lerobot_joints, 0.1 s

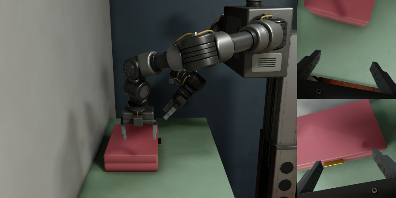R joints 41 21 -89 124 -4 -106 96, 421 -68 183, 67 -5 -74, -7 -100 0, 100. L joints 88 42 -105 88 -63 10 43, 551 287 222, -1 -25 -97, -100 7 0, 100. Torso joints 940. Camera 546 1438 723, -3 -95 -30, -100 4 -2
{"right_j1.pos": 40.6, "right_j2.pos": 21.0, "right_j3.pos": -89.0, "right_j4.pos": 123.9, "right_j5.pos": -3.9, "right_j6.pos": -105.6, "right_j7.pos": 96.0, "right_grip.pos": 91, "left_j1.pos": 87.8, "left_j2.pos": 42.1, "left_j3.pos": -104.8, "left_j4.pos": 88.5, "left_j5.pos": -63.5, "left_j6.pos": 9.6, "left_j7.pos": 43.3, "left_grip.pos": 91, "t1.pos": 939.8}

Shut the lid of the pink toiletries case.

{"done": true}
